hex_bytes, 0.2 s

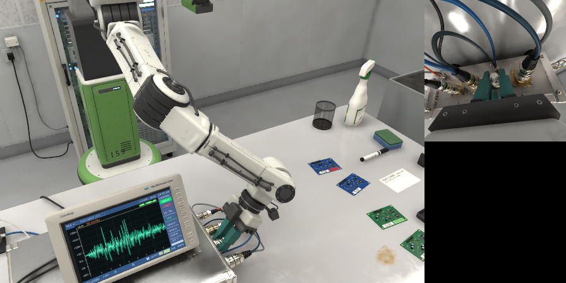R 22 760 619, -57 77 -30, 47 0 -88, 21. Camera 844, 0 58 82, 100 0 0

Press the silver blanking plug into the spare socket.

7E47FA817803800803AA2
